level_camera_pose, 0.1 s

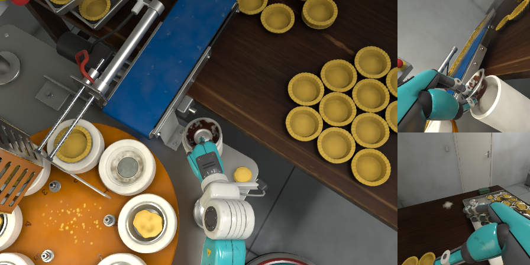R 422 452 116, -29 50 82, 95 3 32, 63, tips 10 -8 81, 14 69 82, 3 70 83, -8 70 80, -19 69 68. L -28 690 172, -14 90 42, 30 44 -85, 0, tips 10 -27 82, 15 -33 83, 5 -35 82, -6 -27 37, -15 -28 34. Camera 764, -6 96 28, 100 6 0
R606613279471550582595503532063t500500500i500500500m500500500r500500500l500500500 L493673293486590542530544415000t500500500i500500500m500500500r500500500l500500500

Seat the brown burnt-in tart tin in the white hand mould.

L493676293t502487495i498507497m499505497
